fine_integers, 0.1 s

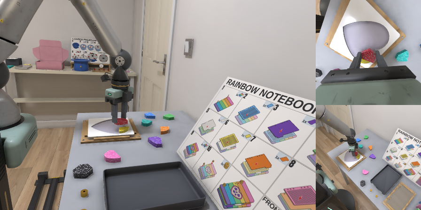R 60 -403 58, 0 0 -100, 68 -73 0, 42. Base. Camera -684 -317 349, 91 -29 -29, -28 -96 8
5971,-40325,5770,-29182,-11527,-53,4166,0,0,0

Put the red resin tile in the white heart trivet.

5997,-40306,5428,-29159,-11582,-43,3480,-8,-1,0
